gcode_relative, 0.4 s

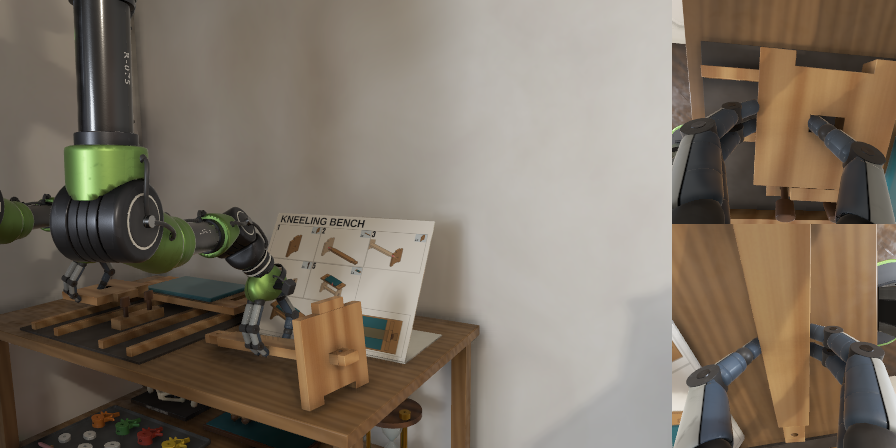R 427 -165 796, -3 -12 -99, -98 18 0, 43, tips 0 -29 144, 12 31 146, -12 31 146. L 446 448 819, 2 28 -96, 100 -2 1, 50, tips 0 33 144, 12 -34 146, -12 -34 146. Base. Camera -382 -838 1169, 83 54 -14, 54 -84 -2

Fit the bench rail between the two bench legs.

T1 G91 G1 X-1.0 Y-4.5 Z15.9 A5.6 B-1.0 C0.0 S28.4
T2 G91 G1 X-3.7 Y-80.7 Z42.9 A-19.0 B-0.9 C-4.2 S35.4
